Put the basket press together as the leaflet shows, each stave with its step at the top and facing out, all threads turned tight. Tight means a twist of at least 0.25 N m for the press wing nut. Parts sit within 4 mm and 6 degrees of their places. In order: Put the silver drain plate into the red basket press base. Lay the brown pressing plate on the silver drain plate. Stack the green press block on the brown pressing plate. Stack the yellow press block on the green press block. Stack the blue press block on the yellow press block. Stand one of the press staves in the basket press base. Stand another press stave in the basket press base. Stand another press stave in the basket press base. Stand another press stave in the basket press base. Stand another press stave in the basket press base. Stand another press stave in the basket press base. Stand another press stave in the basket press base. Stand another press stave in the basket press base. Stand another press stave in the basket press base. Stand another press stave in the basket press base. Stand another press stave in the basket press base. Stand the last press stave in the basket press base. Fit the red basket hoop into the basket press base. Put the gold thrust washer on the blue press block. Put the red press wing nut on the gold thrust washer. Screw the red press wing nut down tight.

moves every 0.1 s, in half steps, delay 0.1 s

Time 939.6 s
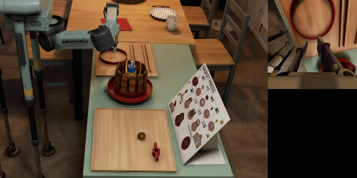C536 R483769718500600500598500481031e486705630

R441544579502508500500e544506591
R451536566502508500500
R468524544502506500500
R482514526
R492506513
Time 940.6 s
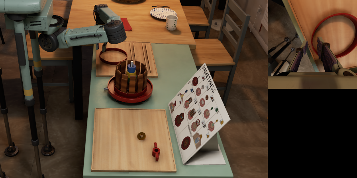C536 R470779736500600501597500475031e494706649

R500524498
R500528498
R500526500
R498520498500500500469
R500512498
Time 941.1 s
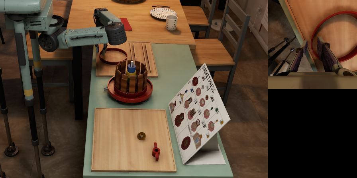C536 R470786736500600500597500475031e495709650

R500506500
hold
hold
hold
hold
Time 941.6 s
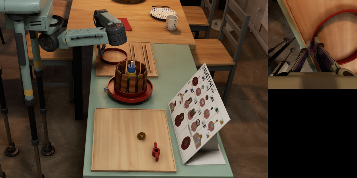C536 R470787736500600500597500475007e495710650

R500488500
R500472500500500500500
R500450500
R501430496
R506420483
